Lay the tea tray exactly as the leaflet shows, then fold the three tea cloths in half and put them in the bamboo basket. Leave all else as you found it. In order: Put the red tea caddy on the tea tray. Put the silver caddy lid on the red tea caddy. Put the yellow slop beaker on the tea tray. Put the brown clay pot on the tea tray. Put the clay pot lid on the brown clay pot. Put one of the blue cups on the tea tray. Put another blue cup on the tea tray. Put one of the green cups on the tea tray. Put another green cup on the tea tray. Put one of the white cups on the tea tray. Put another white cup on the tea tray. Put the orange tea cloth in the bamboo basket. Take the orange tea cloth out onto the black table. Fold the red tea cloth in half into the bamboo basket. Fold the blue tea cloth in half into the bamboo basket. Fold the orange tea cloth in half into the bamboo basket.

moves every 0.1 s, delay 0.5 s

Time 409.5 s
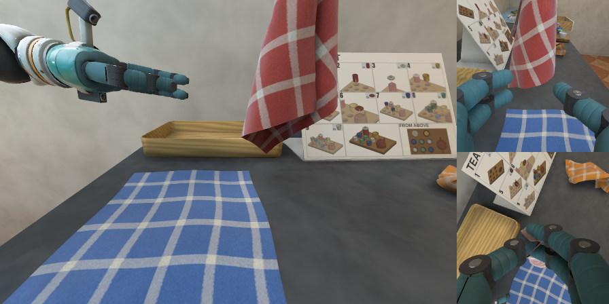C522 R520439310549580535547510412000t500496645i512501647m488502646e564398274 L477497312599517501501496400040t500529645i512472646m488472647e370494256 E500523

R499499501503494492500
R500500501503495493500
R500500501503496494500
R500500501502496494500e496497496
R500500501502496494500
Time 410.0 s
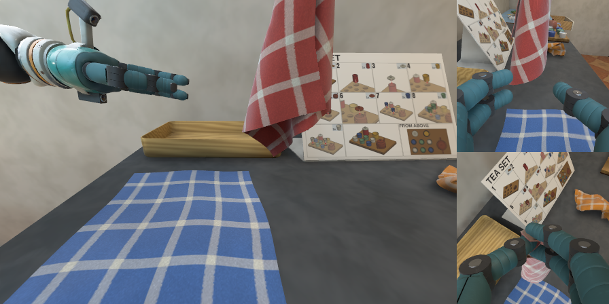C522 R520439311557567548559507420000t500496645i512501647m488502646e560395272 L477497312599517501501496400040t500529645i512472646m488472647e370495256 E500523

R500500501502496495500
R500500501502497496500
R500500501502497496500
R500500500502497497500
R500500500501498497500
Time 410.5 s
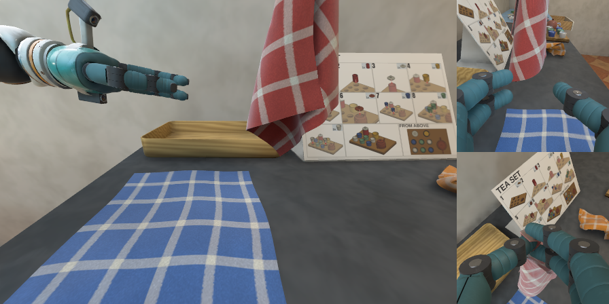C522 R520439312560557556567503425000t500496645i512500647m488502646e558394270 L477497312599517501501496400040t500529645i512472646m488472647e370495256 E500523

R500499500501499498500
R500500500501499499500
R500500500500499499500
hold
hold
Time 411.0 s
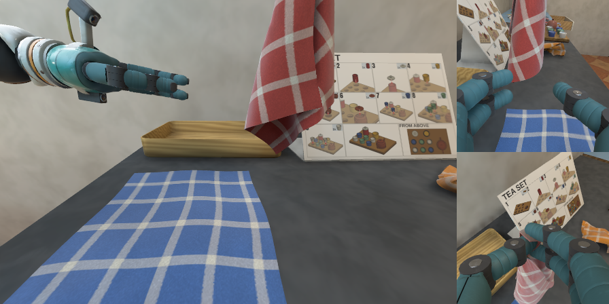C522 R520438312561551561571501429000t500496645i512500646m488502646e557394270 L477497312599517501501496400040t500529645i512472646m488472647e370495256 E500523

hold
hold
hold
hold
R500500502501500499500t500522487i500482490m500483490
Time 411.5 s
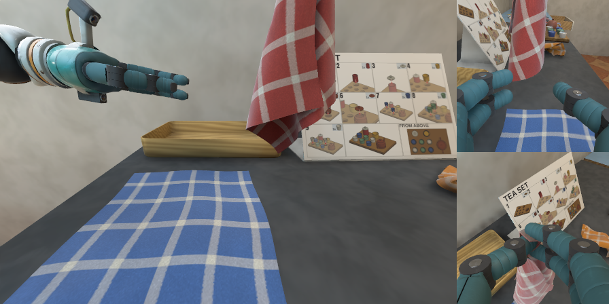C522 R520438312561550562571500430000t500496645i512500646m488502646e557394270 L477497312599517501501496400040t500529645i512472646m488472647e370495256 E500523

R500499503502500499500t500519489i500484492m500485492
R500498505502500498500t500516491i500486493m500487493
R500497506503499497500t500515492i500488494m500489494
R499497507504499497500t500513493
R499497509504499497500t500512494i500489495m500490495e495498498
R500497510504499496500i500490495m500491495
R500496511505499495500t500511494
R500495513506499494500t500511495
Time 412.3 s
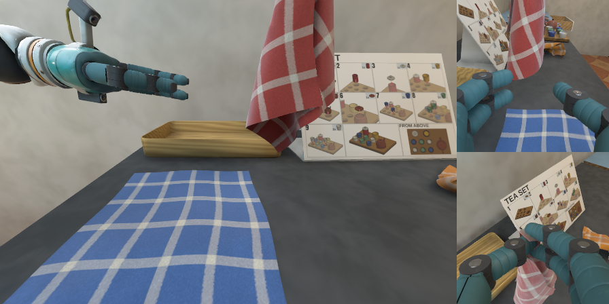C522 R520438314562547563571500430000t500496645i512500647m488502647e556394270 L477497312599517501501496400040t500529645i512472646m488472647e370495256 E500523

R500495515507499494500i500491496m500491496
R500495515507498494500
R500494515507498494500
R500494515507498494500t500510495
R500495515507499494500
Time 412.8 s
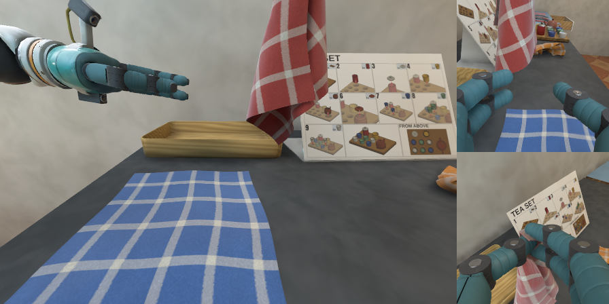C523 R522439318564537567572500431000t500496645i512500647m488503647e555398268 L479501311599517500501496400040t500529645i512472646m488472647e372498254 E500523

R499496514507499494500m500491495
R500496513506499495500
R500495512506499495500
R500496510505498496500
R500497509504498496500
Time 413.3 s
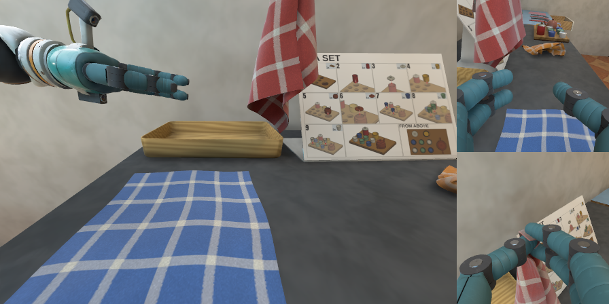C523 R522436326565520573574501433000t500496645i512500647m488503647e552399270 L479501311599517500501496400040t500529645i512472646m488472647e372498254 E500523

R500497509504499496500
R500497508504500497500
R500498507503500498500
R500498505503499498500
R500498504502499498500
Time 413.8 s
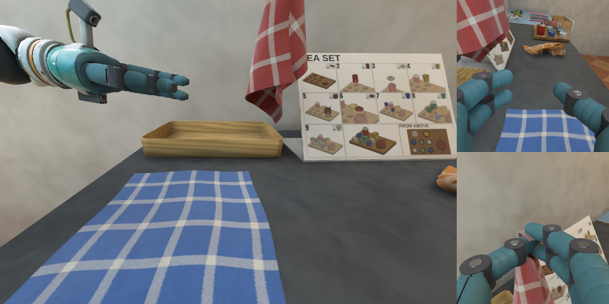C523 R522433333565506576576501435000t500496645i512500647m488503647e550400271 L479501311599517500501496400040t500529645i512472646m488472647e372498254 E500523

R500498504502499498500
R500499503
hold
hold
hold
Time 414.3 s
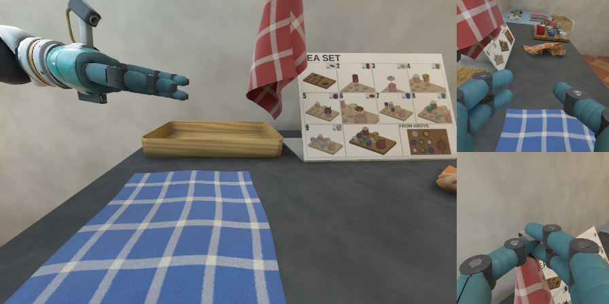C523 R522432337564498577577501436000t500496645i512500647m488503647e548401271 L479501311599517500501496400040t500529645i512472646m488472647e372498254 E500523

hold
hold
hold
hold
hold
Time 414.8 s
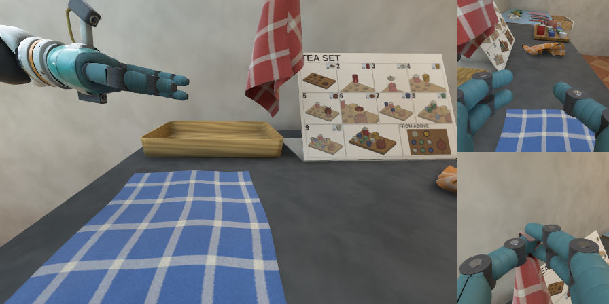C523 R522431338564496577577500436000t500496645i512500647m488503647e548401271 L479501311599517500501496400040t500529645i512472646m488472647e372498254 E500523

hold
hold
hold
hold
hold
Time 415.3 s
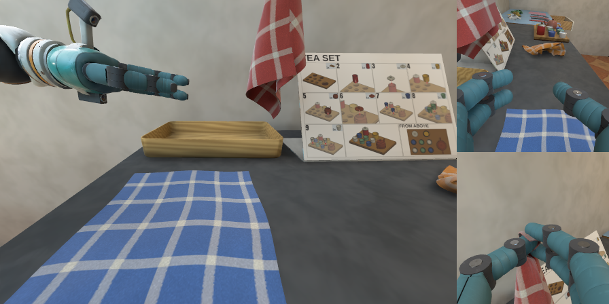C523 R522431338564497577577500436000t500496645i512500647m488503647e548401271 L479501311599517500501496400040t500529645i512472646m488472647e372498254 E500523

hold
hold
hold
hold
hold
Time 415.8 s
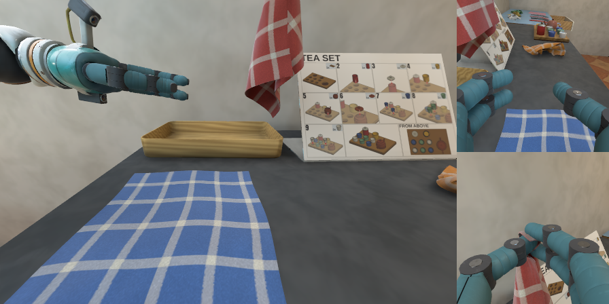C523 R522431338564497577577500436000t500496645i512500647m488503647e548401272 L479501311599517500501496400040t500529645i512472646m488472647e372498254 E500523

hold
hold
hold
hold
hold
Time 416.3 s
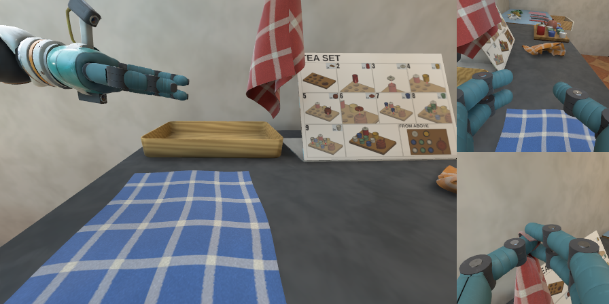C523 R522431338564497577577500436000t500496645i512500647m488503647e548401272 L479501311599517500501496400040t500529645i512472646m488472647e372498254 E500523

hold
hold
hold
hold
hold
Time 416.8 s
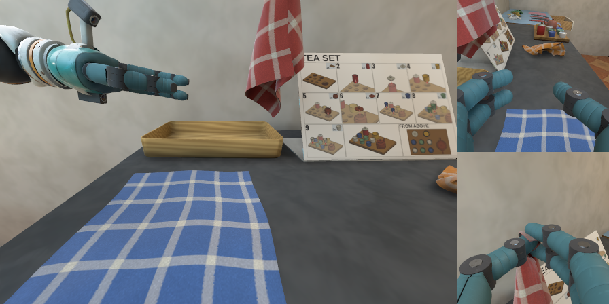C523 R522431338564497577577500436000t500496645i512500647m488503647e548401272 L479501311599517500501496400040t500529645i512472646m488472647e372498254 E500523

hold
R500500500500501501500
R499500499499501503500
R499501498498500504500
R500501498498500506500
R500501498497501507500
R500502497496501508500
R500502497496501510500e505498498
R500502496496501512500
